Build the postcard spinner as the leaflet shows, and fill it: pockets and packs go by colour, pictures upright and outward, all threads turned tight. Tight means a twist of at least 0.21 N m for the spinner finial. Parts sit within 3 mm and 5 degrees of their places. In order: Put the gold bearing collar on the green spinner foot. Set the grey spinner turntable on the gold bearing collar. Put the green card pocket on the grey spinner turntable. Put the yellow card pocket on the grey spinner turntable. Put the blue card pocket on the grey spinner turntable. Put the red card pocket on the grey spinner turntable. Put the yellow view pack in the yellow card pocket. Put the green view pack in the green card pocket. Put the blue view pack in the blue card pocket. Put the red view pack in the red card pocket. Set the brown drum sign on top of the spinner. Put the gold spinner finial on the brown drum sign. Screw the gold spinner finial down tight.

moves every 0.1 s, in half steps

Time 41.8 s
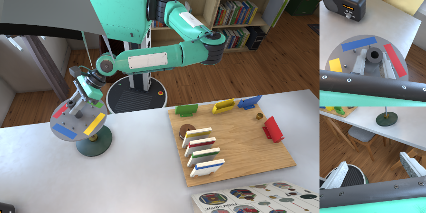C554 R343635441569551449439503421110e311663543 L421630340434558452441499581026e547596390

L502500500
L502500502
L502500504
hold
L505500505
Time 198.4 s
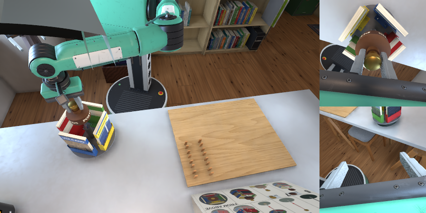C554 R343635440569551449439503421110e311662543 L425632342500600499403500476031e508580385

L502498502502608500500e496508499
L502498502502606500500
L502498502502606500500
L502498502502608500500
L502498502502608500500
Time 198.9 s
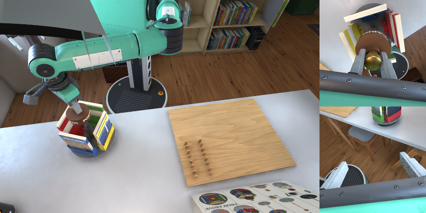C554 R343635440569551449439503421110e311662543 L425632342501600499426501567031e507583385

L502498502502608500500
L502498502502608500500
L502498502502608502500
L502498502504606501500
L502498502504606500500
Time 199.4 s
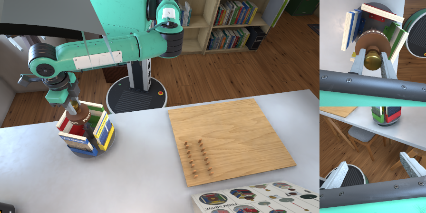C554 R343635441569551449439503421110e311662543 L425632342501600499514501599031e508586384

L502498502504608500500
L502498502504606500500
L502498502504606500500e496504500
L502498502504608500500
L502498502504608500500
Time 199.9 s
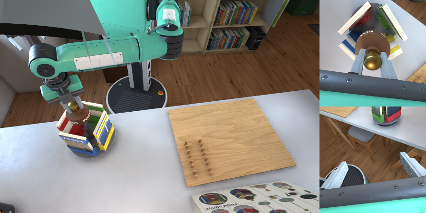C554 R343635441569551449439503421110e311662543 L425632342500600499590500543031e508587384

L502498502502608500500
L502498502502606500500
L502498502502608500500
L502498502502602500500
L502498502500586500500
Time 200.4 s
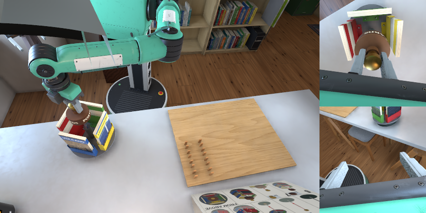C554 R343635440569551449439503421110e311662543 L425632342501600500588499452031e507589384

L502498502500558500510
L502498502500512500508
L502498502500466500500
L502498502498428500500
L502498502498406500500
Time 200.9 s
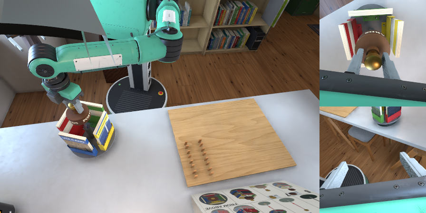C554 R343635440569551449439503421110e311662543 L425632342501600499595499469039e507590384

L504498501498396500500e498488502
L504498501498394500500
L502496502498392500500
L502498502498392500500
L502498502498392500500
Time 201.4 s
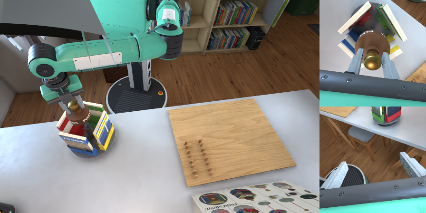C554 R343635440569551449439503421110e311662543 L425632342501600499579500562039e507587384

L502498502498394500500
L502498502498394500500
L502498502498394500500
L502498502498394500500
L502498502498392500500
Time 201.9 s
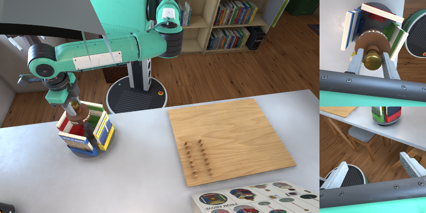C554 R343635440569551449439503421110e311662543 L425632342501600500493501600039e507586384

L504498501498392500500
L504498501498394500500e496486502
L502498502498394500500
L502498502498392500500
L502498502498392500500
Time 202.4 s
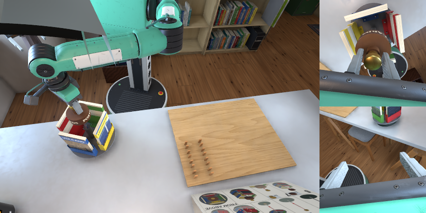C554 R343635441569551449439503421110e311662543 L425632342501600500413501550039e507583385

L502498502498394500500
L502498502498394500500
L502498502498394500500
L502498502498394500500
L502498502498392500500
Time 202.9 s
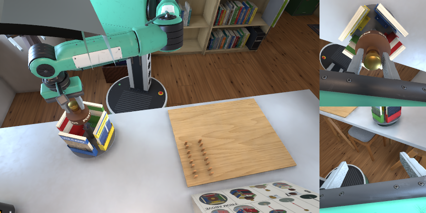C554 R343635440569551449439503421110e311662543 L425632342500600499410500456039e507580385

L502498502498394500500
L502498502498394500500e493482505
L502498502498392500500
L504496503500396500500
L504498503500414500500
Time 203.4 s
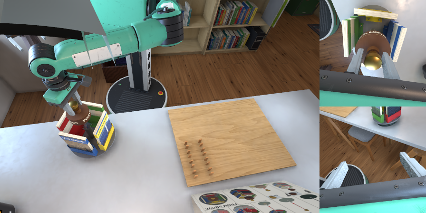C554 R343635441569551449439503421110e311662543 L425632342500600500484500401039e507576387

L502498502500438500500
L502498502500466500500
hold
hold
hold
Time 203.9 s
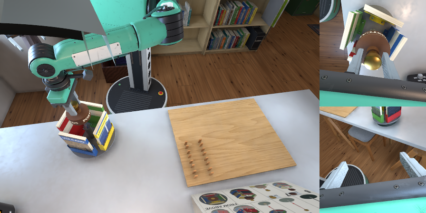C554 R343635440569551449439503421110e311662543 L425632342501600500505500400039e507575387

L502500502500522500487
L502500502500548500500
L502498502500574500500
L502498502502594500500
L502498502502604500500
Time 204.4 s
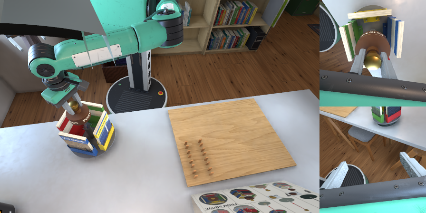C554 R343635440569551449439503421110e311662543 L425632342501600499448500414031e507577386

L502498502502608502493
L502498502502606500504
L502498502502608500500
L502498502502608500500
L502498502502608500500
